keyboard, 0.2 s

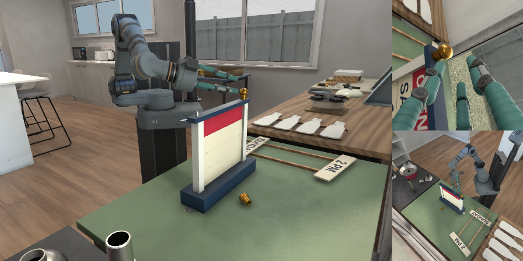R 119 147 896, 94 27 19, 22 -95 24, 42. Base. Camera 489, -1 32 95, 100 2 0

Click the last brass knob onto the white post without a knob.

> d12 r5 s19 k6 q4 j3
